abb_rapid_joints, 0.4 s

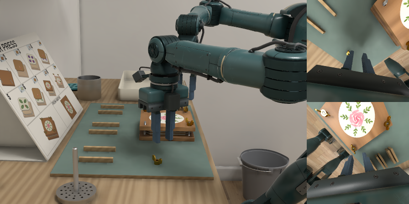R joints 100 28 -98 104 -83 85 8, 429 -77 99, 0 -1 -100, 91 -40 0, 28. L joints 85 39 -86 91 -93 92 -6, 502 186 65, -1 0 -100, -85 -53 1, 26. Torso joints 312. Base. Camera 530 1041 392, 0 -96 -27, -100 0 2
T_ROB_R: MoveAbsJ [99.6,28.4,-97.9,103.5,-82.6,85.1,8.1], vmax, fine, tool0;
T_ROB_R: g_MoveTo 28.1;
T_ROB_L: MoveAbsJ [85.1,39.2,-85.5,91.2,-93.4,91.7,-6.4], vmax, fine, tool0;
T_ROB_L: g_MoveTo 25.7;
Set_torso [312.0];
Set_base [0.0,0.0,0.0];

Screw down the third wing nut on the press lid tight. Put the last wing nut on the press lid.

T_ROB_R: MoveAbsJ [99.5,24.6,-99.2,102.1,-82.6,83.4,6.2], vmax, fine, tool0;
T_ROB_L: MoveAbsJ [83.9,42.4,-85.9,88.4,-94.5,90.3,-4.2], vmax, fine, tool0;
Set_torso [310.7];
Set_base [-0.1,0.0,0.0];
